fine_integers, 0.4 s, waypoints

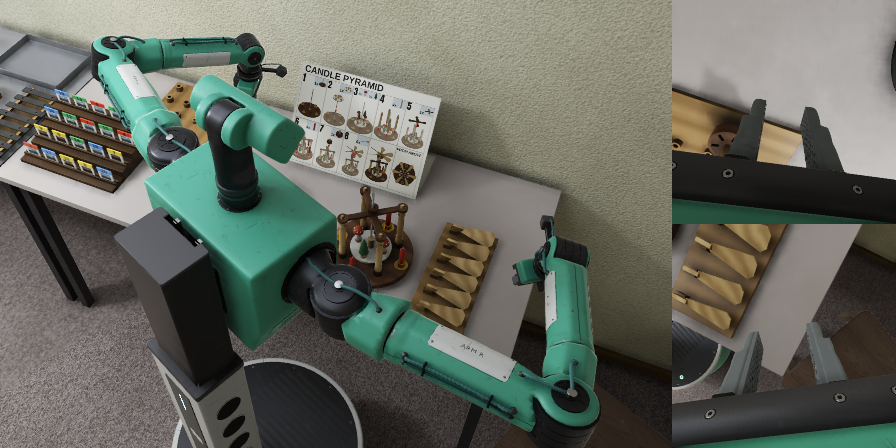R 526 -380 215, 21 35 -91, 85 -52 0, 40. L 496 572 147, -5 6 -100, -81 -59 1, 32. Base. Camera -389 -718 1473, 44 46 -77, 72 -70 -1
52565,-38031,21473,-25154,-14054,-5395,3981,49613,57249,14678,-27670,14162,1138,3239,0,0,0

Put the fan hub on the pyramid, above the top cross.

52581,-37986,21487,-25164,-14059,-5387,3981,47106,72554,11120,-28107,14041,133,3239,3,-5,-5
